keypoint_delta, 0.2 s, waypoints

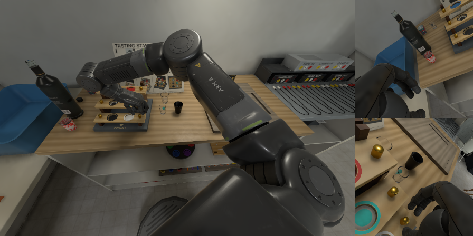R -176 401 396, -2 100 -2, 96 2 28, 28, tips 15 26 125, 24 71 126, 6 68 125, -10 40 66, -22 39 59. L -462 260 71, -3 100 9, 33 9 -94, 26, tips 15 -26 125, 24 -67 126, 6 -67 125, -10 -40 66, -22 -39 59. Base. Head -34 46. Camera 495, 2 74 67, 100 -3 0

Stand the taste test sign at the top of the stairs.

R500493499506500501497500499t500500500i500496499m500500500r500500500l500500500 L500500499498499505501500496t500500500i500500500m500500500r500500500l500500500 B500500500 E501500
